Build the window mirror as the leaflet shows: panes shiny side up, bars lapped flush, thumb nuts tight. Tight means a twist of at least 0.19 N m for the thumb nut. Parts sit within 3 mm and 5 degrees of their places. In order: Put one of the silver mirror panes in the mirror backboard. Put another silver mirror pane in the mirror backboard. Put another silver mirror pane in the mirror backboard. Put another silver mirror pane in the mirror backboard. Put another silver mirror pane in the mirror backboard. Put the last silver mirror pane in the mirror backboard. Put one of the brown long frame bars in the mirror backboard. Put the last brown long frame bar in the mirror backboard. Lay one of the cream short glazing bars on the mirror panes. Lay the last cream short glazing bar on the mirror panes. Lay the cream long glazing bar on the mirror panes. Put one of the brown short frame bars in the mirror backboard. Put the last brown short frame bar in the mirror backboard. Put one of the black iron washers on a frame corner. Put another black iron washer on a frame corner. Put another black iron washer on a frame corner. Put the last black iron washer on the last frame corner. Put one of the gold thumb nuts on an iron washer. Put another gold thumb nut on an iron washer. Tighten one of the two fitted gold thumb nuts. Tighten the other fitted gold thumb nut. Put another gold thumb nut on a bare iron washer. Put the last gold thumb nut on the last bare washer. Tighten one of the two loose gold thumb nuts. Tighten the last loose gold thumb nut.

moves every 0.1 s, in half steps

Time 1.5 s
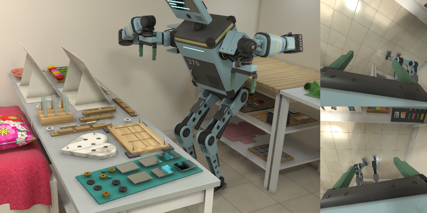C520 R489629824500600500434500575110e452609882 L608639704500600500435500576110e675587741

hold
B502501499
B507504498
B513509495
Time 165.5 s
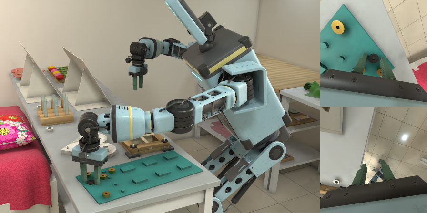C520 R478656751500600500555500583040e524610813 L446679545500600500406500533039e522619559

L500500500500500500461
hold
hold
hold
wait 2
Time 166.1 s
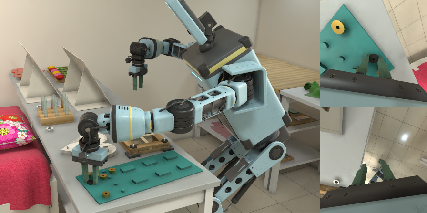C520 R478656751500600500555500583040e524610813 L446679545500600500406500533026e522619559

L498482500
L498462500
L500442500
L503434506500502500500
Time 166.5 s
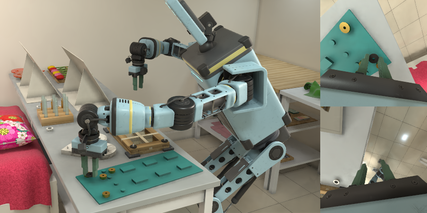C520 R478656751500600500555500583040e524610813 L446671545500600500406500533026e522616558

L502440536500504500500
L502458572500504500500
L500478599500506500500e502494496
L502494612500506498500e493498507
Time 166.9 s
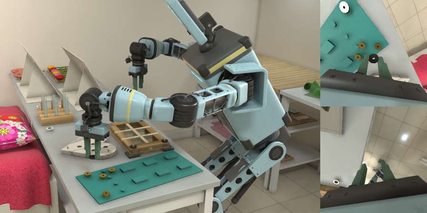C520 R478656751500600500555500583040e524611813 L446662562500600499407500537026e523613556

L502500616500504498500e489502513
L502500616502504500500
L502502616502506500500
L502500616502506500500
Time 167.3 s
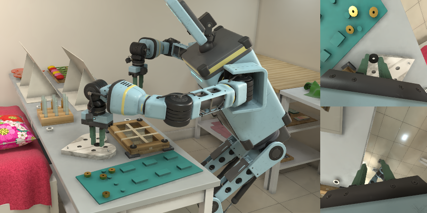C520 R478655751500600500555500583040e524611813 L447662588500600499409500540026e520614560

L502500616500506500500
L502500616500506500500e468496544
L502500616502506500500
L502500616502504500500
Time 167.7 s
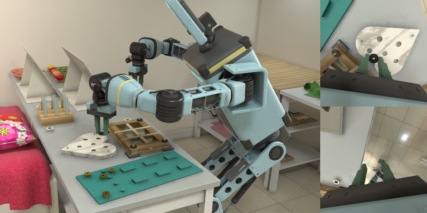C520 R478655751500600500555500583040e524611813 L448662614500600500410500544026e513614570

L502500616500504498500
L502500616500506500500
L502500616500506500500
L504500614500506500500e472494577
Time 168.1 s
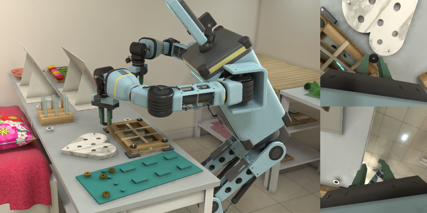C520 R478656751500600500555500583040e524611813 L449662640501600499412501548026e505615586

L503502608e478494577
L502506594502504502500e481498570
L501520564502504500500
L500532534
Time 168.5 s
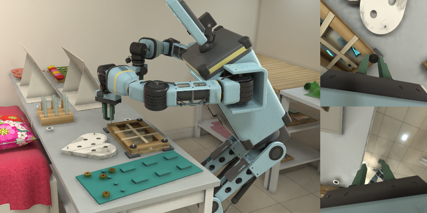C520 R478656752500600500555500583040e524611813 L449665658501600500414501550026e502615601

L499524512
hold
hold
hold
L500500500
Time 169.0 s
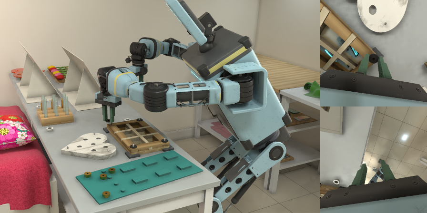C520 R478656751500600500555500583040e524611813 L449667658501600500414500550026e502617602

L502500504
L505500508
L507500509
L507502509
